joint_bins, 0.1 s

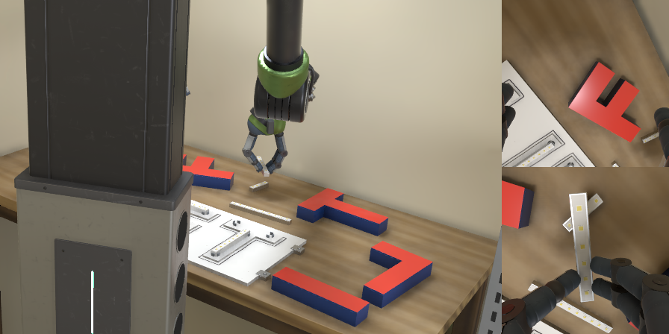R joints -1 20 67 36 -99 70, 570 -155 86, 4 -3 -100, 38 -93 5, 8, tips 0 -13 144, 12 13 146, -12 12 146. L joints -1 19 87 37 -76 118, 650 142 206, 16 -5 -99, 48 -87 12, 126, tips 0 75 145, 12 -74 147, -12 -74 147. Torso joints 816. Base. Camera -1185 -381 796, 92 14 -38, 18 -98 7

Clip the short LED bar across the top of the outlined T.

128 127 130 128 127 128 0 128 128 128 128 128 128 128 128 128 128 127 130 128 128 129 255 128 128 128 128 128 128 128 128 128 128 125 126 128
